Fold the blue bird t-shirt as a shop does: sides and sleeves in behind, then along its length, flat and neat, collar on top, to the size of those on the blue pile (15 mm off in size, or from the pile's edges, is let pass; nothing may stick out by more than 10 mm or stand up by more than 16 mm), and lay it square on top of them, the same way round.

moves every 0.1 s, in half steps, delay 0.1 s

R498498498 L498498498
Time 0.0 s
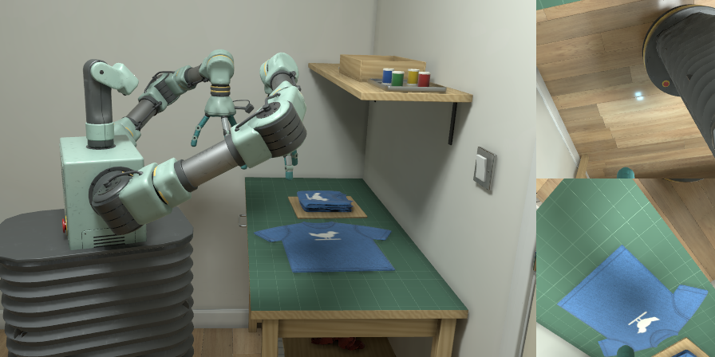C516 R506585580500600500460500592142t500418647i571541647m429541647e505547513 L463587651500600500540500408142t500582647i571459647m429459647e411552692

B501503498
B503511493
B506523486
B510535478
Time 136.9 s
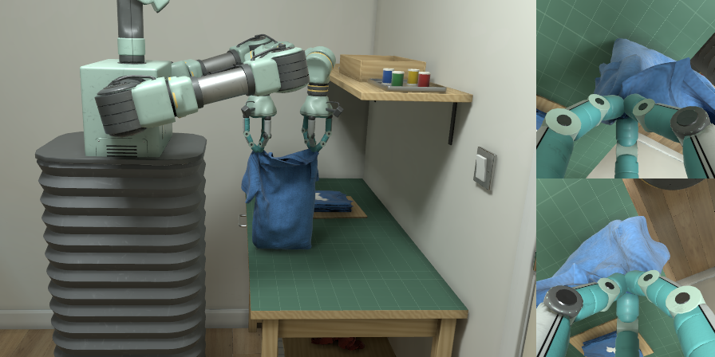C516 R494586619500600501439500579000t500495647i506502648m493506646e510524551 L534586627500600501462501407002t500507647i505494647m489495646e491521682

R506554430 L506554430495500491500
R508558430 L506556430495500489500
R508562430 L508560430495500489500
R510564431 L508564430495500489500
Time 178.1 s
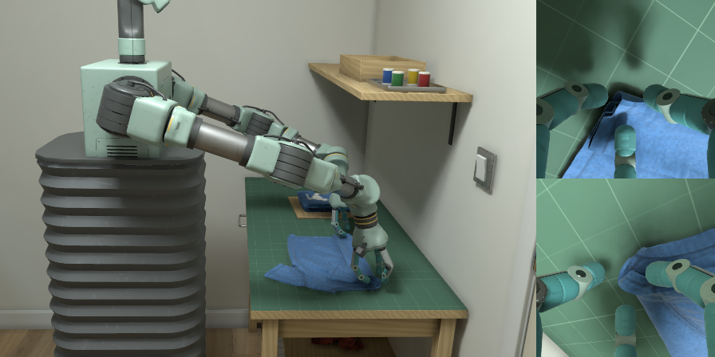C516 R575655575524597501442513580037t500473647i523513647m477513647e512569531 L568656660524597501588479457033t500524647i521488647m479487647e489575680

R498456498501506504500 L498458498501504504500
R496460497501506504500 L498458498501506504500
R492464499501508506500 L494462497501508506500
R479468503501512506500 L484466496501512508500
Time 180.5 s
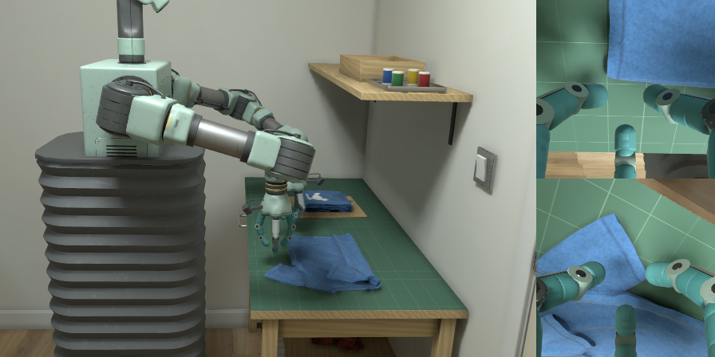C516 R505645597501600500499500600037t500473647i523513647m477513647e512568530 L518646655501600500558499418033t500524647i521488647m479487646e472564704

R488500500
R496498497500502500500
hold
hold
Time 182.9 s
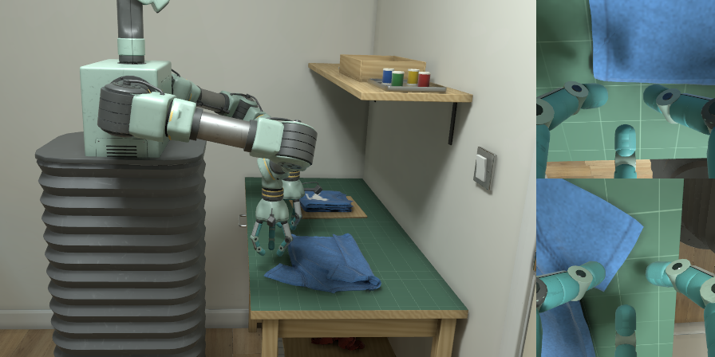C516 R504649596500600500411500545037t500473647i523513647m477513647e514560533 L518651652501600500553500415033t500524647i521488647m479487646e474568702

R500508498500452500500 L498508498
R500508498500452500500e501490510 L498508498500502500500
R501508496500454500500e501490510 L498508498
R499508496500454500500e501490510 L499508496500502500500
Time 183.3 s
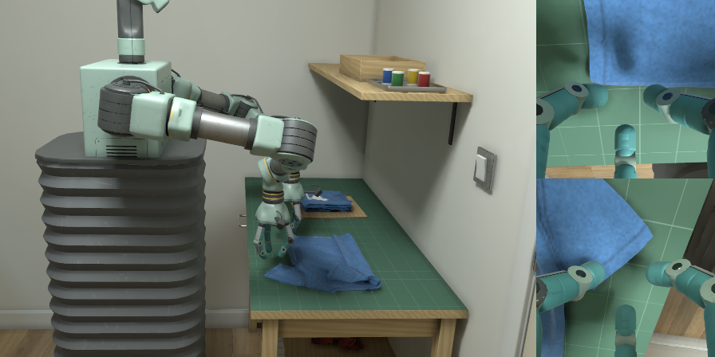C516 R505651596500600500402500518037t500473647i523513647m477513647e514558535 L518653652500600500553500415033t500524647i521488647m479487646e474569701

R499510496500454500500e501492510 L499510496
R499510496500454500500 L499512496
R501510496500458500500 L498512498
R500510498500462500500 L498512498
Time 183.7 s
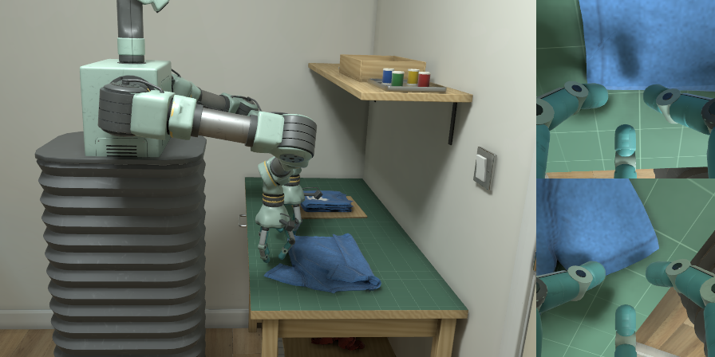C516 R505653595500600500400500491037t500473647i523513647m477513647e514557537 L518656652500600500552500415033t500524647i521488647m479487646e474570701

R501514496500468500500 L498512498
R499516496500470500500 L499514496500502500500
R499520496500472500500 L499514496
R499520496500472500500 L497514495
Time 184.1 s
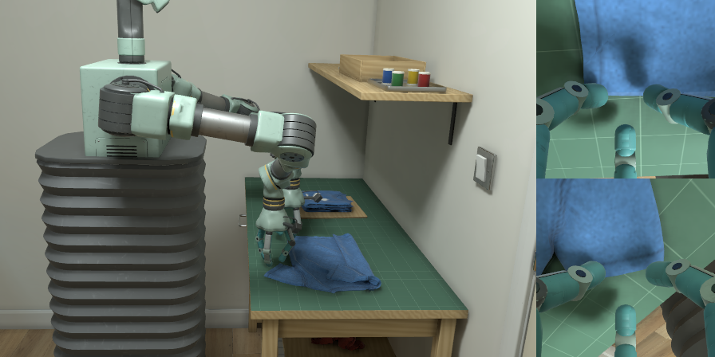C516 R505656595500600500404500471037t500473647i523513647m477513647e514557538 L518658651500600500552500414033t500524647i521488647m479487646e475572700

R501520496500474500500 L496512497
R500518498500476500500 L496510499
R498516498500480500500 L498508500
R498512498500486500500
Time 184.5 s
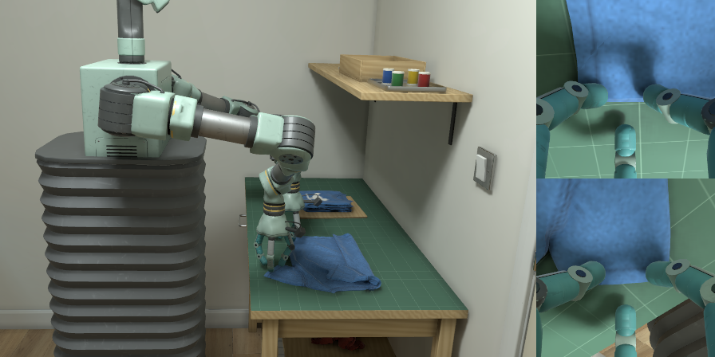C516 R506660595500600499410500457037t500473647i523513647m477513647e513559539 L518661651500600500551500414033t500524647i521488647m479487646e474573699

L498502498
hold
hold
hold
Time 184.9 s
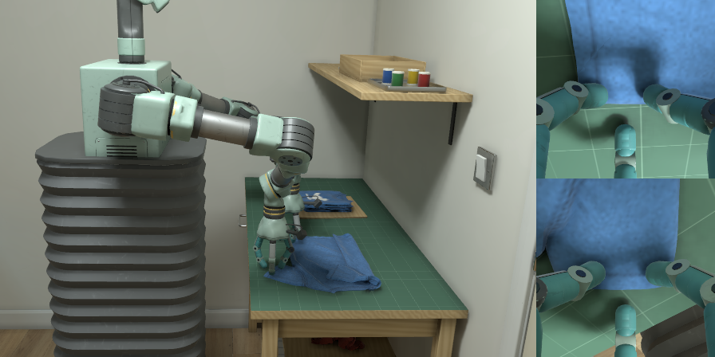C516 R506661595500600499412499453037t500473647i523513647m477513647e513560540 L518662651500600500551500414033t500524647i521488647m479487646e474573699

hold
R498500498 L498500498
R498502498 L498502498
R498504498 L498504498
R498504498 L498504498
R498504500 L498504498
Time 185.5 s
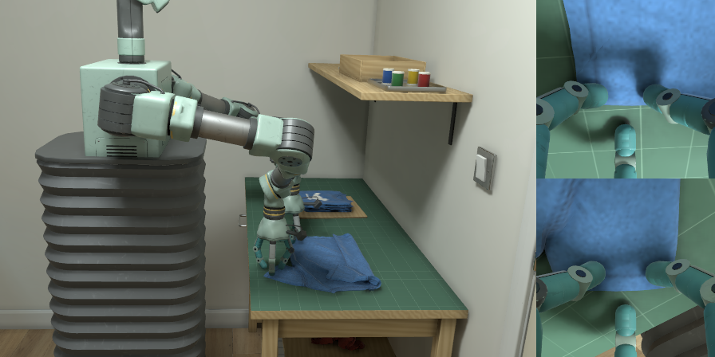C516 R506662595500600499412499453037t500473647i523513647m477513647e513560540 L518662651500600500551500414033t500524646i521488647m479487646e474574699

R498504500
R498504498
R498504498
R498504498502498500500
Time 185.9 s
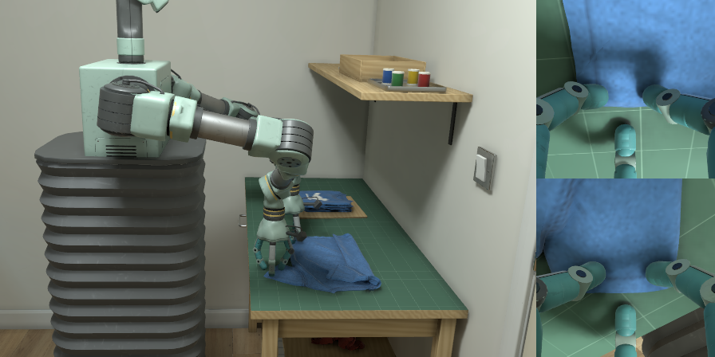C516 R506663595500600499412500453037t500474647i523513647m477513647e513561540 L518663651500600500551499414032t500524646i521488646m479487646e475574699

hold
hold
R496502497500500500500
Ri501499500 Lt500501501
hold
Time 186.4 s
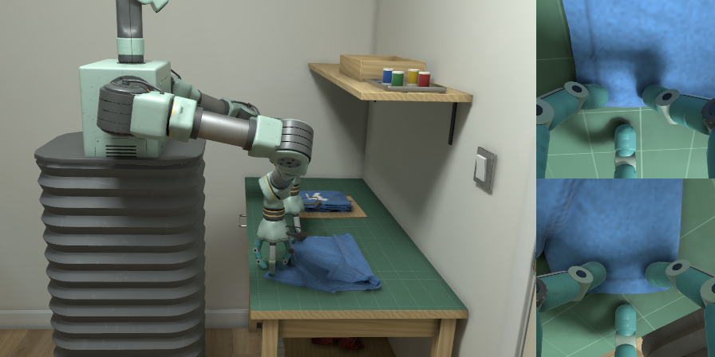C516 R506663595500600500412500452037t500474647i522513646m477513647e513561540 L518663651500600500551499414032t500524646i521488646m479487646e475574699

hold
R498502498t500505500i497498500m505497500 Lt500495500i496502500m504503500
L498502498
Rt500505500i496498500m505497500 L498502498t500495500i496502500
R499502496t500505500i497498501m505497500 L499502496t500495500i496502500m504502500
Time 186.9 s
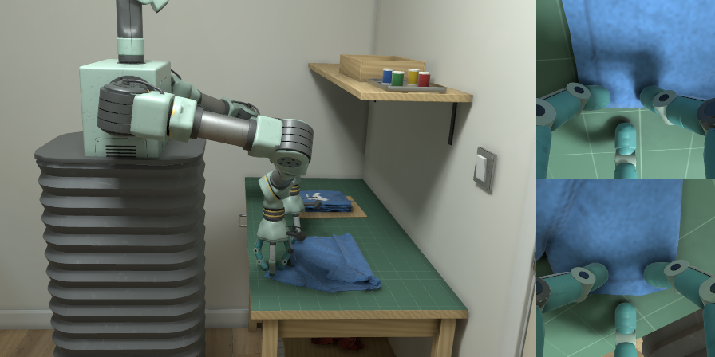C516 R506663595501600500412500452028t500478646i520512646m481511647e513561540 L518663651501600499551499414024t500519646i517490646m482490647e475574699

Rt500505500i497498501m505497500 Lt500495500i497502500m504502500
R499504496i496498500m505497499 L499502496t500495500i497502500m504502500
R499504496t500505500i496497500m505497500 Lt500495500i497502500m504502500
R499502496t500505500i496497500m505497500 L499504496t500495500i497502500m504502500
